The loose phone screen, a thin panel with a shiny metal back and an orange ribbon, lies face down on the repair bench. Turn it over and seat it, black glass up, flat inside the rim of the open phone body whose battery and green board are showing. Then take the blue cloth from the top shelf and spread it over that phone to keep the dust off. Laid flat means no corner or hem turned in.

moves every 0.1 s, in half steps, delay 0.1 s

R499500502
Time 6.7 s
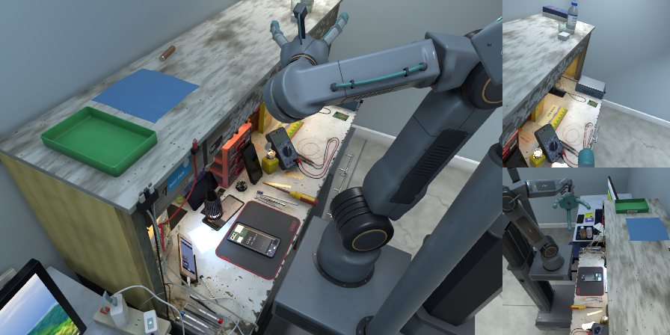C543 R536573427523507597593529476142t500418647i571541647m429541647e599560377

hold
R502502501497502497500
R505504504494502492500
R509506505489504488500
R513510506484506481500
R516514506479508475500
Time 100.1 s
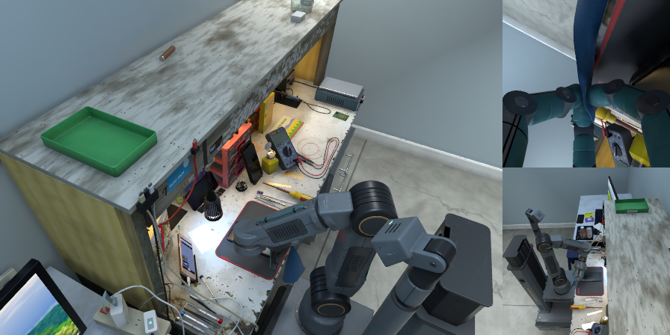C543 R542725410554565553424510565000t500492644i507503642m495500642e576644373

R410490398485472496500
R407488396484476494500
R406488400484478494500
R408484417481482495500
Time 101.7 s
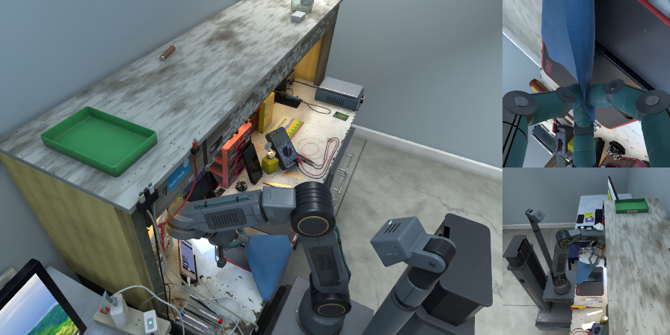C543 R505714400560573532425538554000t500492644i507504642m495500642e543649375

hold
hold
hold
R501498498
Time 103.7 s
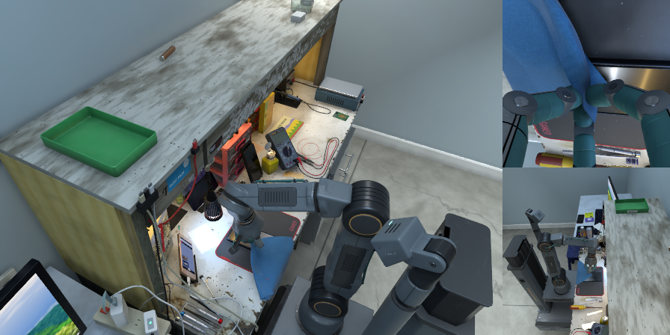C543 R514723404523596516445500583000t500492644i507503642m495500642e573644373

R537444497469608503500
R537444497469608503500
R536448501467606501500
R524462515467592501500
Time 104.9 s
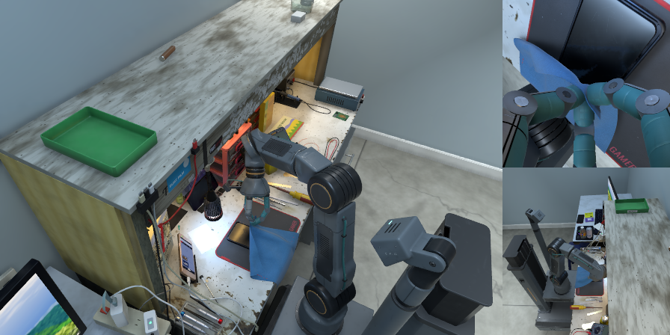C543 R513719420503584446546547575000t500492644i508503642m496500642e557648393

R490512518497498503500
hold
hold
hold
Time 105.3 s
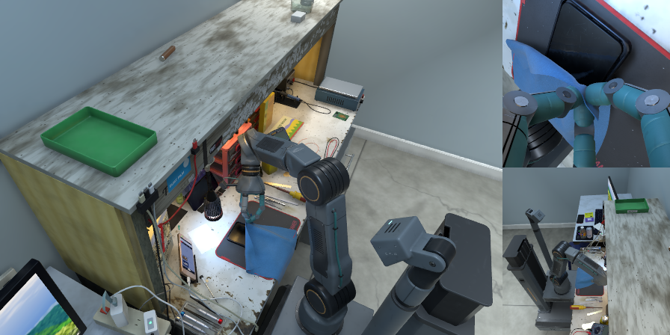C543 R510723425502582443544551574000t500492644i508503642m496500642e553650399

hold
hold
hold
hold
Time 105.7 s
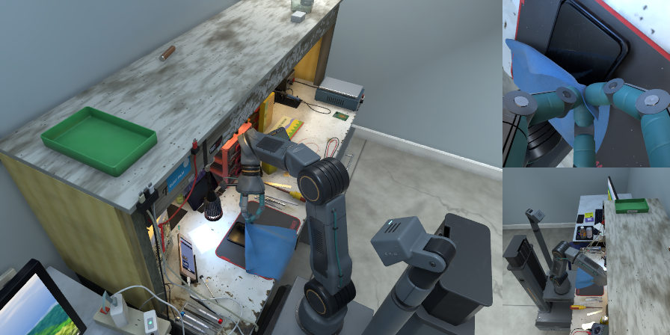C543 R510723425502582443544551574000t500492644i508503642m496500642e553650399

R496500505501502498500
R493502512504504495500
R485504524508506491500
R476508535513510488500
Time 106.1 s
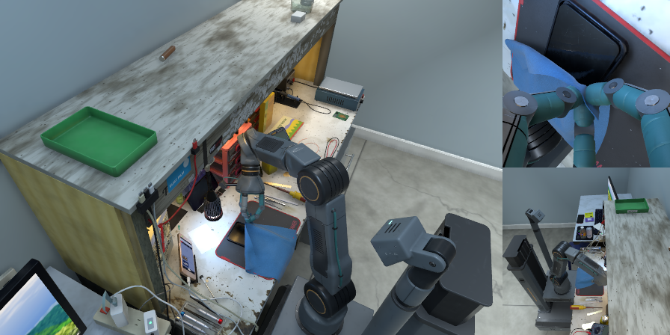C543 R510723425502582443545550574000t500492644i508503642m496500642e553650400

R471512544517512486500
R467516548519516487500
R470516545517516489500
R473516538515516492500
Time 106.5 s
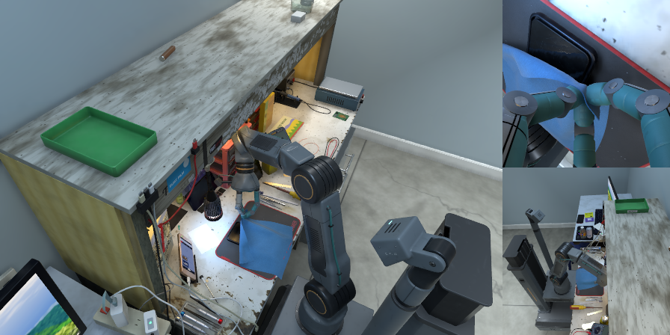C543 R507724430504586449551542575000t500492644i508503642m496500642e550652403

R480514527511512493500
R486510520508508496500
hold
hold
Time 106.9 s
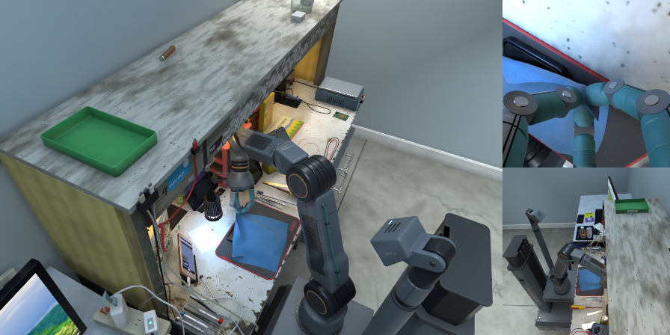C543 R502727437505589455559534573000t500492644i508503642m496500642e547653405

hold
hold
Ri473486476m530485472
Rt500518488i480490485m522490483
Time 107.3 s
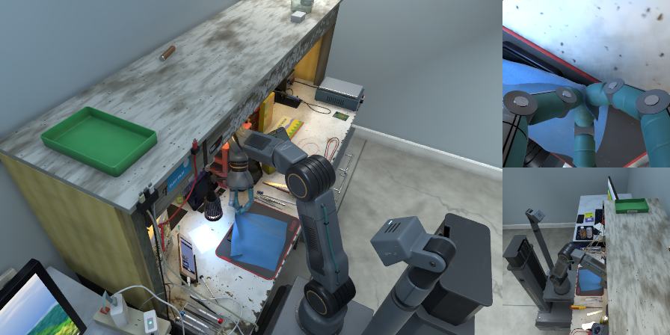C543 R502727438505590456560533573000t500492644i508503642m496500642e547653405

R500498500502500501500t500501498i496499498m503501498
R499498502500502503500t500488502i509507504m488509504
R497498500502502504500t500486503i511508505m486511505
Ri512508505m485512505
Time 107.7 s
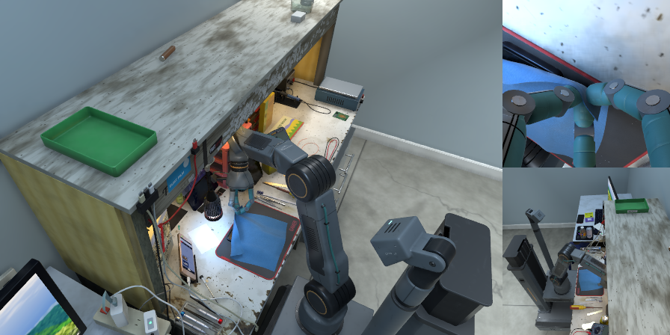C543 R502727438505590456560533573000t500491644i508504642m494501642e547653405

R496498502503500505500t500495501i506504502m492505502
R493496505504502508500i501501500m498501500
R489492507507502514500t500501500
R485486508510504519500t500501500
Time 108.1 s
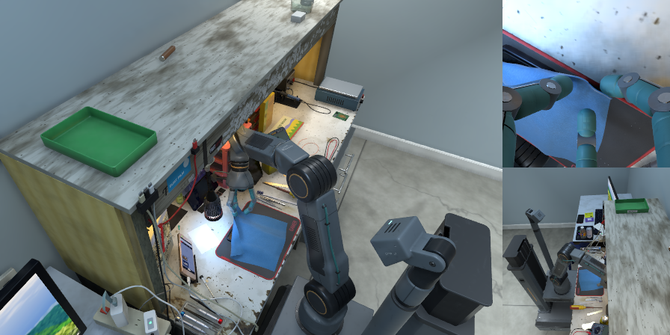C543 R501727438502590457560533573028t500478647i519511647m481512647e547653405

R485474506512506526500
R490464502514508530500
R505454494514508536500
R517450486516508540500
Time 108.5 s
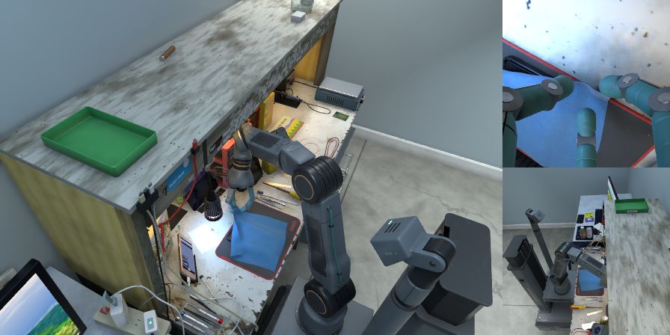C543 R499725439492592462558536573027t500479647i518511647m481511647e551651401

R533460473517508545500
R545472465515510547500
R552486460515510547500
R552494460515510544500
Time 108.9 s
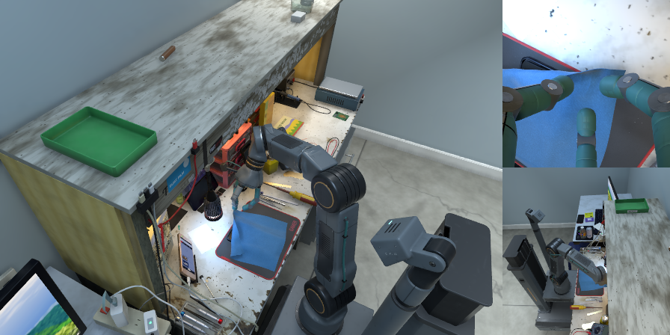C543 R502718436468590471552542574027t500479647i518511647m481511647e562646389

R542498465514508536500
R532500475511508527500
R519500484
hold
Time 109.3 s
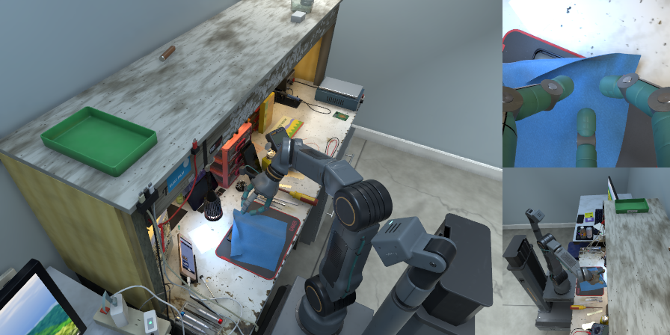C543 R508717431448583480546547575027t500479647i518511647m481511647e572644375

hold
hold
hold
R500500500503496503500t500494500i505502500m496502500
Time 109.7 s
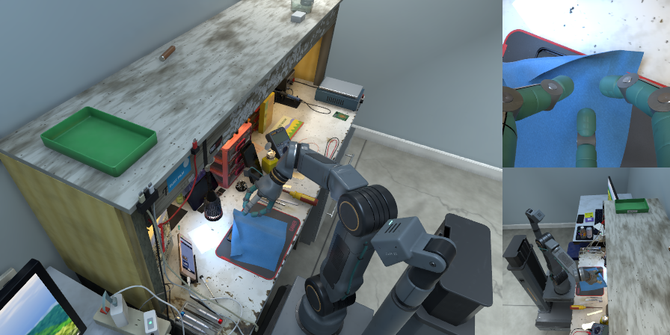C543 R509717430445582481545548575027t500479647i518511647m481511647e573644372

R500500500505490507500t500488500i510505500m490505500
R500500497511482512500
R500500497516474519500m493504500
R498500496520468522500i503502500
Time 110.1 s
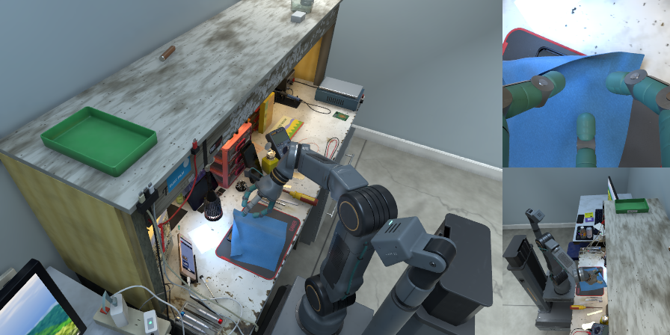C543 R509717430444580481541547578044t500469647i526515647m474515647e573644372

R497500495522464527500
R497502495524462528500
R497502495524460528500
R497502497524460528500
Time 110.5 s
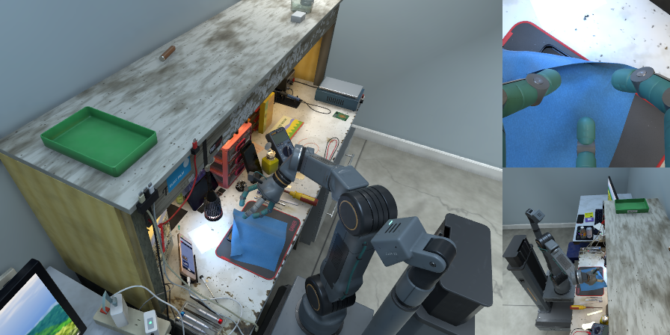C543 R509717429438576479523543587050t500467647i528516647m471516647e573644372

R497502497524460528500
R497502497524460528500
R495502496524462528500
R495502496524462528500
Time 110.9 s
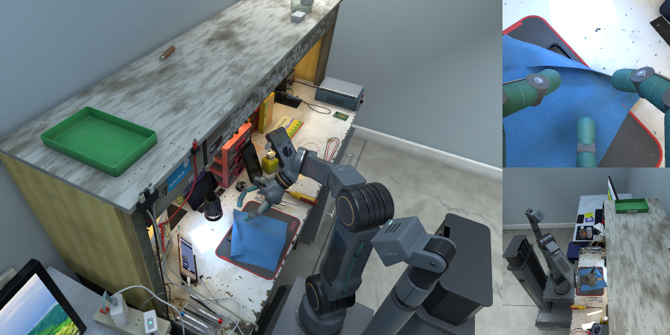C543 R508718428432568474495531595050t500467647i529516647m471516647e572644375

R497502495524460528500
R497502495524460528500
R497502497524460528500
R495502496524460528500
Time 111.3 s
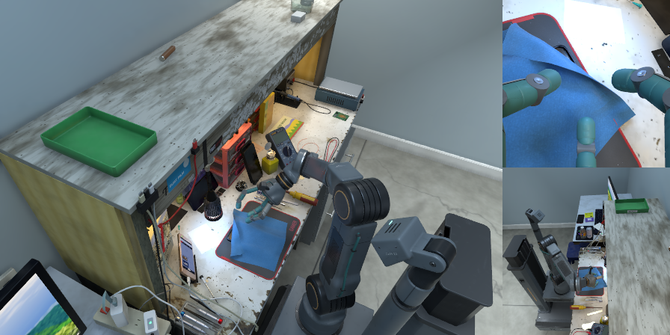C543 R507718427428562469475519595050t500467647i529516647m471516647e571644379

R495502496524462528500
R492504494522462529500
R489508491521464528500
R484516484518468525500
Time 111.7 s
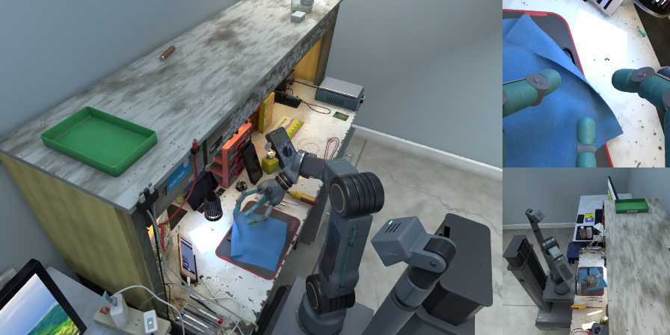C543 R507718426427555460452499588050t500467647i529516647m471516647e569645385

R481520479515472523500
R482520472510476516500
R486514467505480512500
R490510463502484507500
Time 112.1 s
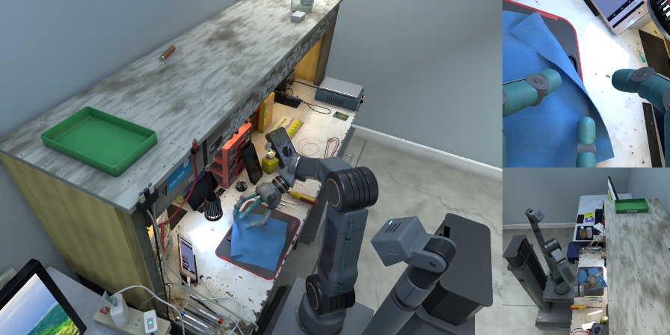C543 R504721423427550453439485578050t500467647i529516647m471516647e568646390

R494504461502486504500
R496502468502490501500
R499500476500492500500
hold
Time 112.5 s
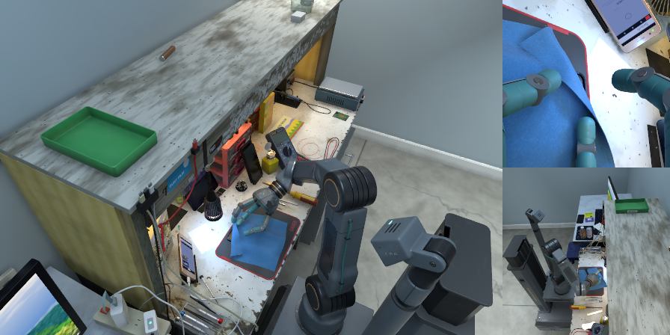C543 R503722418429548448434482573050t500467647i529516647m471516647e567646389

hold
hold
hold
R500498494500498500500
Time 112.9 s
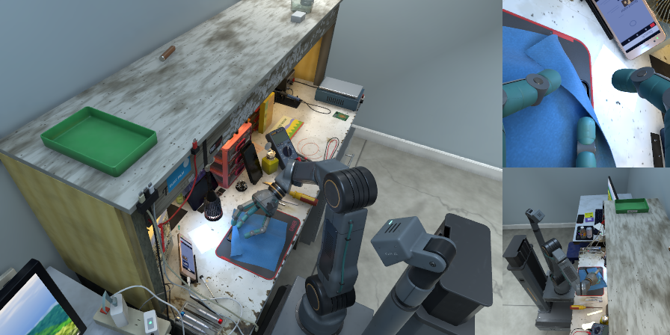C543 R503722415431548446432482571050t500467647i529516647m471516647e567646389

R498498487500496500500
R497498479500492500500
R498500472500490500500
R496500468500488500500
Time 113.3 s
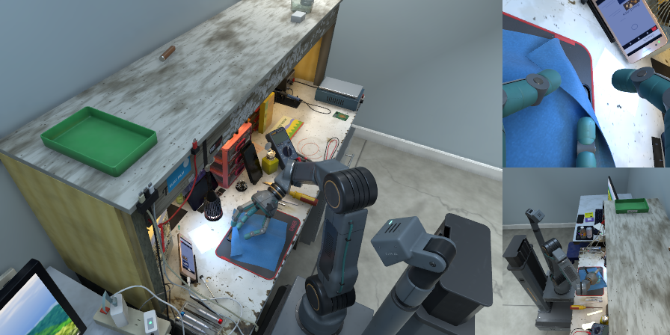C543 R503722414431548445431482571050t500467647i529516647m471516647e567646388

R496498465500486500500
R493498465500484500500
R490498465500484500500
R488500471500486500500
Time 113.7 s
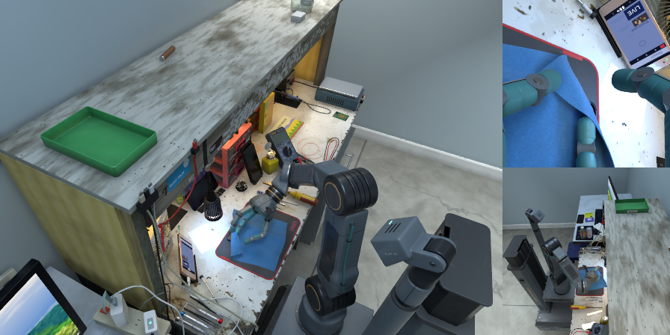C543 R502722409435548441427482566050t500467647i529516647m471516647e567645387

R490500478500490500500
R493500486
R496498492500496500500
hold
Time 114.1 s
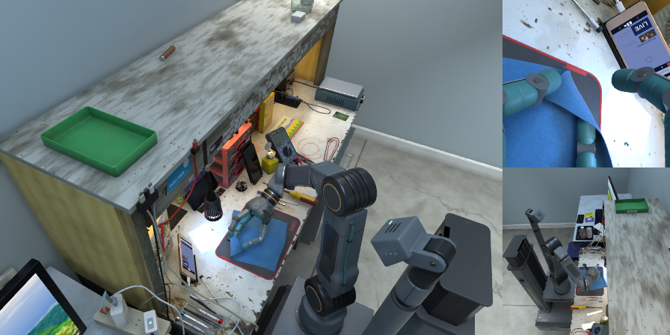C543 R501722405439548437423482561050t500467647i529516647m471516647e566645387

R498498499
hold
hold
R496500499500498500500
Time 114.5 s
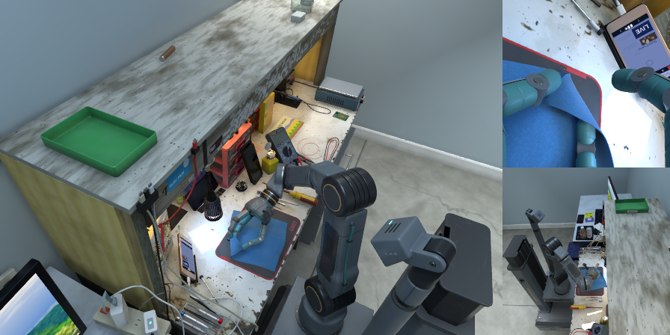C543 R500722404440548436422482560050t500467647i529516647m471516647e566645387

R491500495501496498500
R484502491504492498500
R476502488504488498500
R473504485504486498500
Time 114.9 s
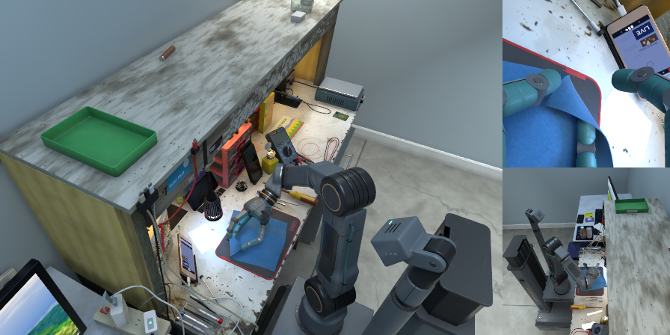C543 R500722404441549435421482559050t500467647i529516647m471516647e565646387

R473506482504486495500
R474506481504486495500
R477506481504486495500
R481506482504488498500
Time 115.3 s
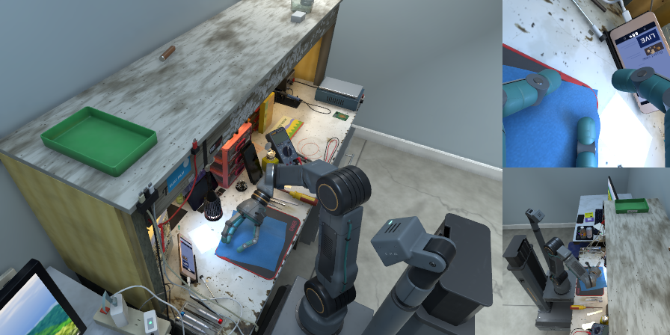C543 R496723401447552432416483552050t500467647i529516647m472517647e563646388

R484506484503490500500
R491506489501494498500
hold
Rm497500501
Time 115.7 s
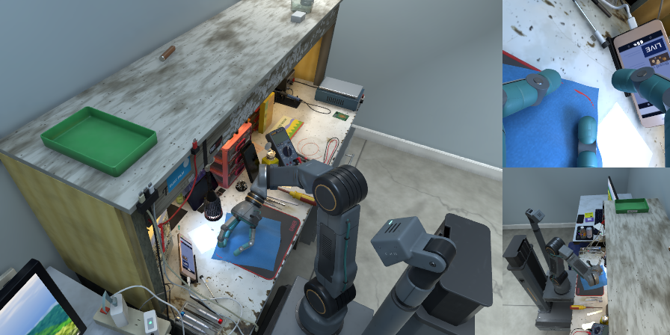C543 R493724399452553431413482547049t500467647i529516647m473517646e561646389

hold
Rm496499501
hold
R500498500m496499500
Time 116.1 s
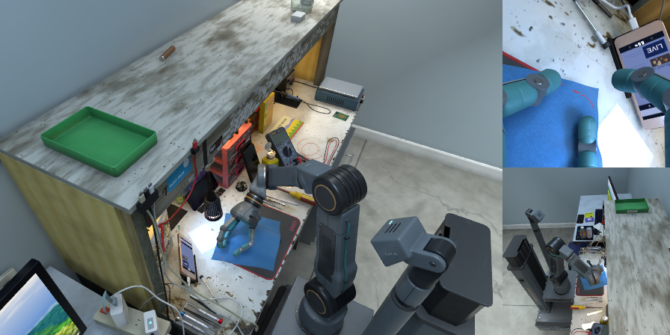C543 R493724398453554430413483546049t500467647i529516647m473517647e561646389

R502492501m496499500
R505484504t500507500i495497500m504496500
R512472507500498500500t500513500i489494500m510494500
R521466515503498503500t500513500m511495500
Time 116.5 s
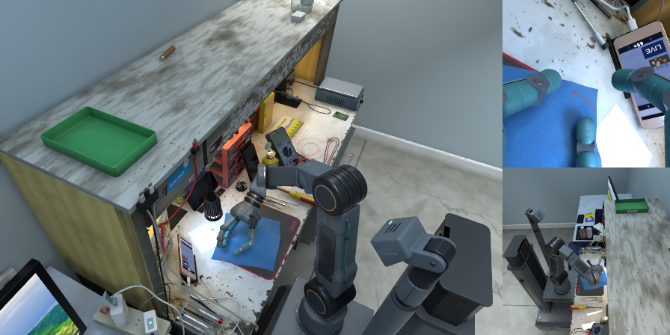C543 R493723398453554430413483546048t500468647i528516647m471515647e561646389

R543472536508492506500t500506500i493496500m507497500
R567484557514486512500t500504500i495497500m505497500
R587496573517482514500t500505498i495497498m505497498
R599502584521478515500t500512495i487492493m513492493
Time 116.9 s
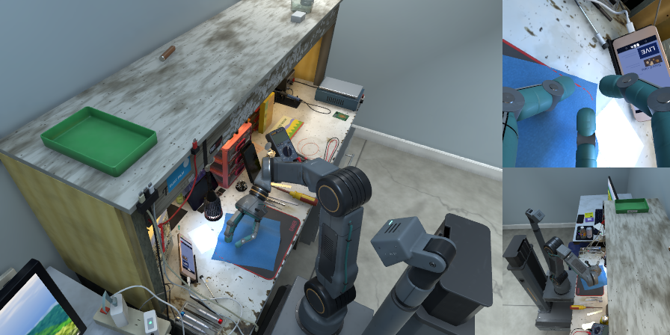C543 R498719403453555431412479543025t500480647i518510647m482510647e563646388

R605506586523478517500t500501500i499499500m501500500
R607510587523478517500t500497502
R599516578520480514500
R588522566515482510500
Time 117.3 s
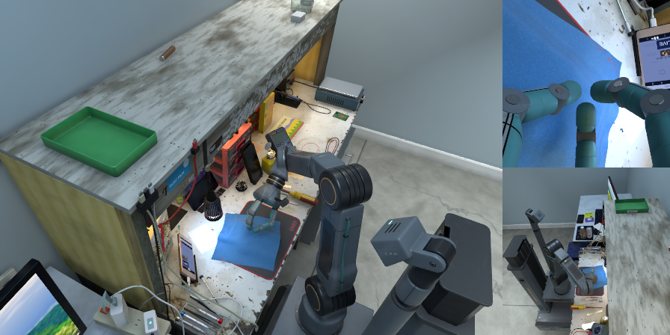C543 R512719414455558432411468532010t500487645i511506644m488507644e565646392

R568532547510486506500t500499500
R552538531506490502500
R531536516
R518532507
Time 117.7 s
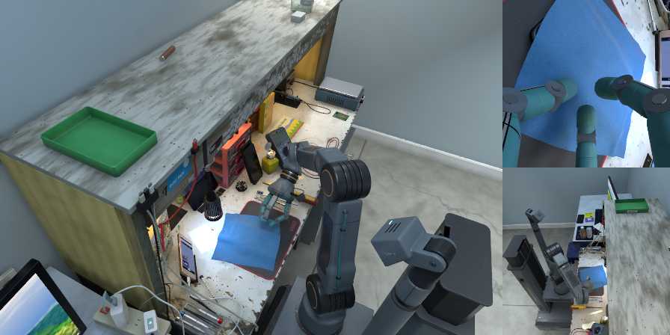C543 R525723424458561433410461521019t500482647i515508646m484509647e567648399

R509524502
R504518501
R507510498500502500500
R511506493500506500500
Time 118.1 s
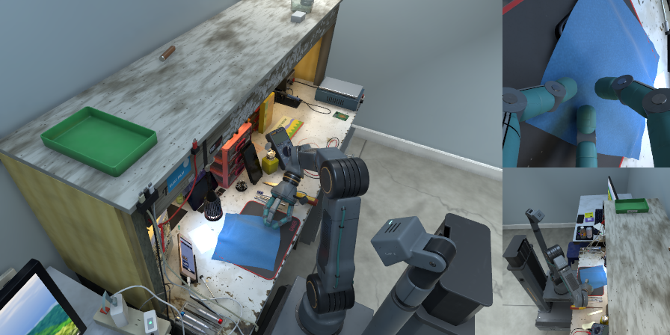C543 R528728425459561432410461519019t500482647i515508646m484509647e567649402

R519502490500512500500
R524500487500518500500m500499500
R530500483501520498500t500497501
R528500482501520498500
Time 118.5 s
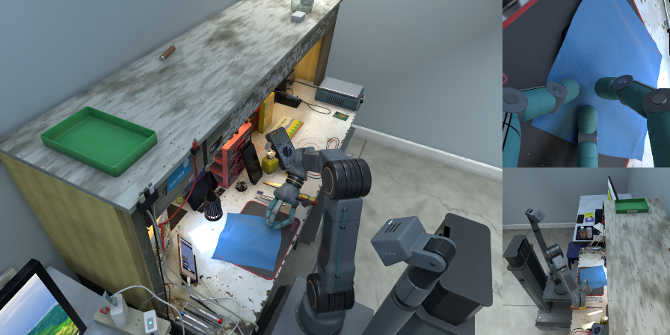C543 R530729424455561435411461524018t500484646i515508646m485510647e568648400

R526500485500518500500m499498500
R519500487500514500500t500496501
R513500490
hold
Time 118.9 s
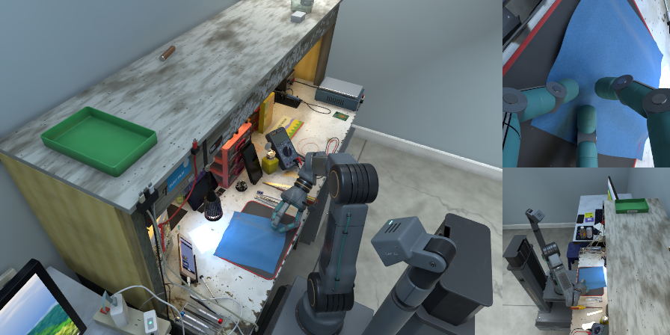C543 R534729422449561440414461533018t500484646i515508646m485510647e571647395

Rt500496502
Rt500496502
hold
hold
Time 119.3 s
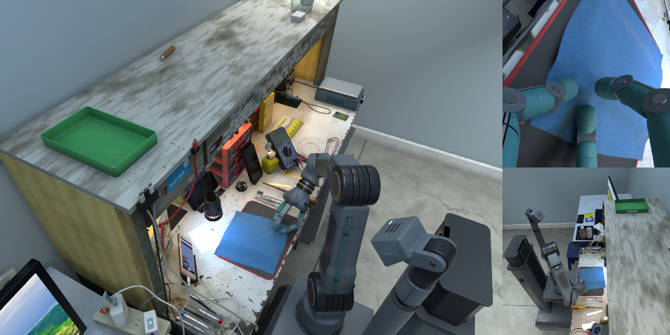C543 R535729421448561441415461534019t500483646i515508646m485509647e571646393

R500496500t500495502m499499500
R500488500
R500474500m499499500
R500458503500502500500t500491501i505503500m495503500
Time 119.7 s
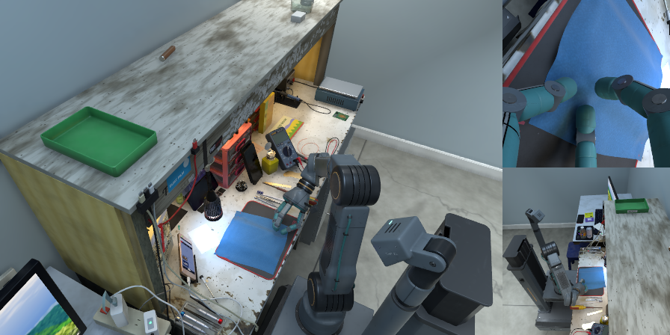C543 R535729421448561440415461534020t500481647i515508646m484508647e571646393

R500436506t500484499i516509500m485510500
R502416510500504500500t500479499i521513500m480513500
R502396513500506500500t500485499
R503384515500508500500i510506500m490506500
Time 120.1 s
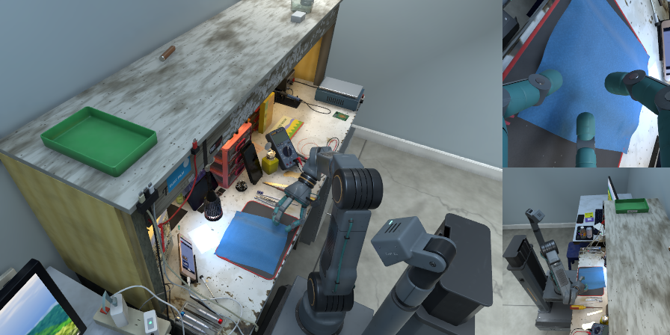C543 R535720422448562441415461535049t500465647i527515647m473515647e571646389

R504376517500508500500
R503374518499508502500
R503374518499508502500
R503382518
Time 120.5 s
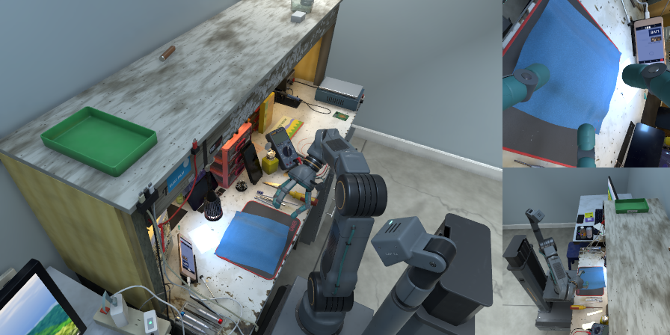C543 R536702424446562444416461538069t500457647i536521647m463521647e572645383

R503402515499506502500
R501428511
R499456507
hold
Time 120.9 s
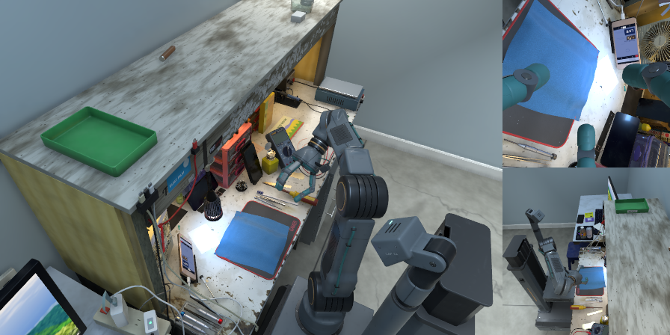C543 R536686427444562445418461541069t500457647i537521647m463521647e572645382

hold
hold
hold
hold
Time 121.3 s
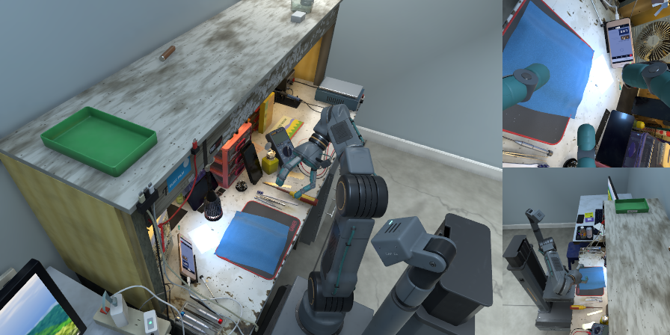C543 R536684427443561445418461541069t500457647i537521647m463521647e572645383

hold
hold
hold
hold
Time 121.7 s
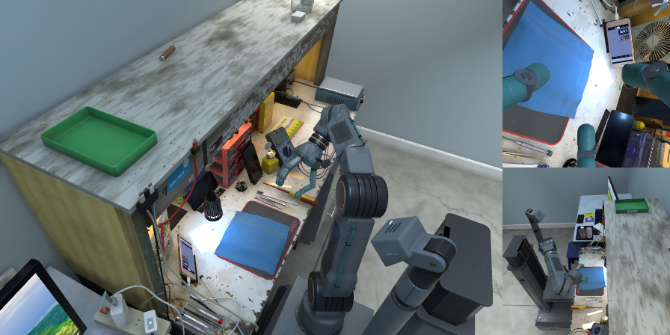C543 R536684427443561445418461541069t500457647i537521647m463521647e572645383

hold
hold
hold
hold
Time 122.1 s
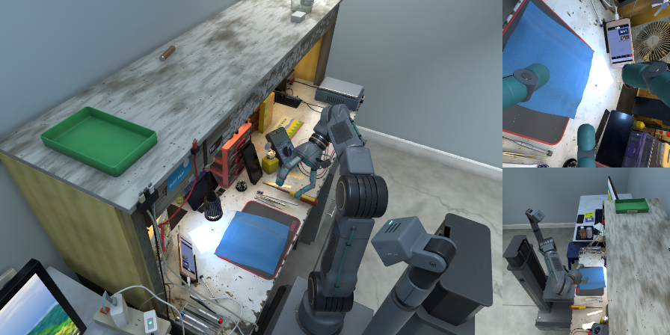C543 R536684427443561445418461541069t500457647i537521647m463521647e572645383

hold
hold
hold
hold
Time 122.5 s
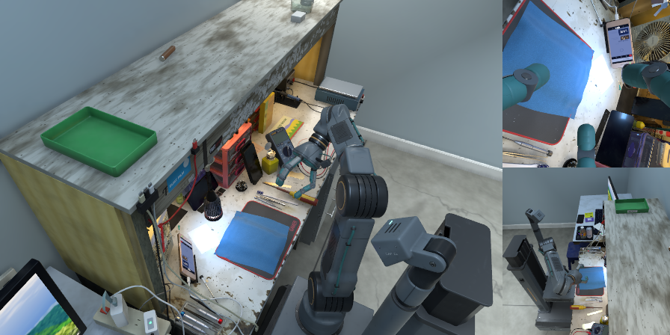C543 R536684427443561445418461541069t500457647i537521647m463521647e572645383

done
